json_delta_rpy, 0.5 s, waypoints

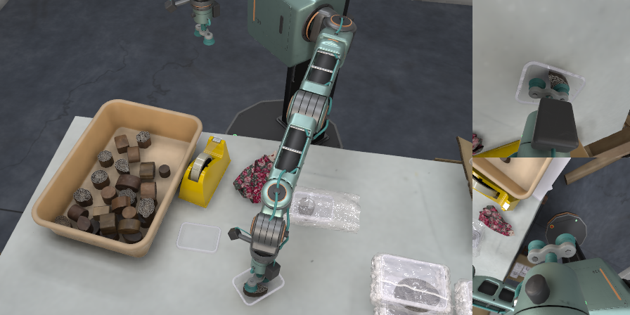R 449 90 325, 0 0 -100, 0 -100 0, 40. L 679 663 23, 23 15 -96, 97 9 24, 0. Camera 994 1012 1115, -36 -51 -78, -81 58 0

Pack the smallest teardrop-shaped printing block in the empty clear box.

{"right": {"position": {"x": 0.6, "y": 0.5, "z": -0.5}}, "left": {"position": {"x": -2.4, "y": -1.8, "z": 0.4}, "rotation": {"roll": 0.0, "pitch": 0.1, "yaw": 0.0}, "grip": 1.00}}
